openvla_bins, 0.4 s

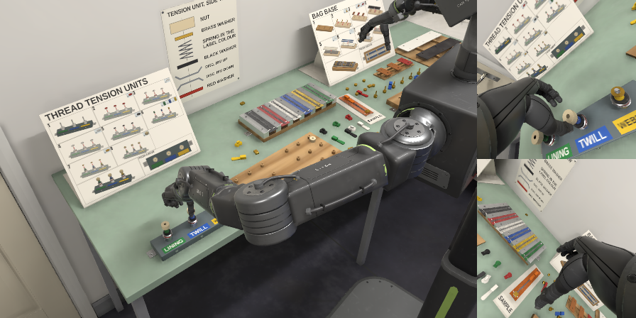R 448 -381 1393, 4 76 65, -72 -43 54, 81, tips 13 -10 103, 18 89 104, 3 90 105, -11 90 102, -24 88 86. L -150 132 1153, 4 76 65, 68 45 -57, 39, tips 15 -9 105, 20 -61 106, 6 -61 105, -9 -34 55, -18 -32 50. Base. Camera 933, -4 -76 -65

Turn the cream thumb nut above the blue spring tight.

127 128 128 128 128 128 255 128 128 128 128 128 128 128 128 128 128 128 128 128 128 128 135 118 140 128 119 121 91 126 125 127 128 128 128 128 128 128 128 128 128 128 128 128 128 128 128
